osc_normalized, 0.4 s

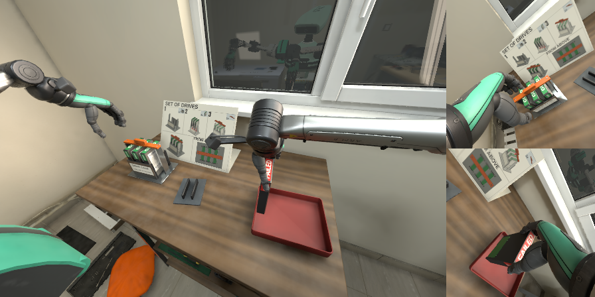R 469 52 194, -4 -22 -98, 97 21 -9, 89, tips 14 0 126, 21 97 125, 3 111 125, -13 108 122, -28 101 104. L 434 577 283, 2 0 -100, -100 -3 -2, 60, tips 15 -9 124, 21 -84 125, 4 -85 125, -13 -85 122, -28 -101 104. Base. Head 22 28. Camera 157 34 514, 73 33 -60, 37 -93 -6

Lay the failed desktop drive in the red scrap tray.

[0.000, 0.000, 0.000, 0.000, 0.000, 0.000, -0.54, 0.000, 0.000, 0.000, 0.000, 0.000, 0.000, 0.000, 0.000, 0.000, 0.000, 0.000, 0.000, 0.000, 0.000, 0.000, -0.045, -0.010, 0.025, 0.000, 0.003, 0.009, -0.26, 0.000, 0.000, 0.000, 0.000, 0.000, 0.000, 0.000, 0.000, 0.000, 0.000, 0.000, 0.000, 0.003, 0.049, 0.019, 0.000, 0.000, 0.000, 0.000, 0.000]
